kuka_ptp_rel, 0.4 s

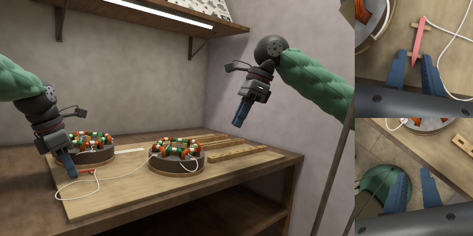R joints 6 21 -39 134 27 -103 -7, 470 -7 1017, 16 30 -94, 88 -48 0, 20. L joints 37 69 -72 104 81 -49 -51, 605 420 871, 7 -35 -93, -98 -20 0, 22. Torso joints 930. Base. Camera -12 406 1115, 89 -42 -15, -42 -91 6

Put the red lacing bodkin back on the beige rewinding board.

R: PTP_REL {A1 -0.05, A2 0.05, A3 0.00, A4 0.06, A5 -0.01, A6 0.03, A7 0.00}
L: PTP_REL {A1 0.82, A2 2.87, A3 1.28, A4 3.68, A5 1.02, A6 -1.79, A7 1.03}
L: GRIP(22.0)
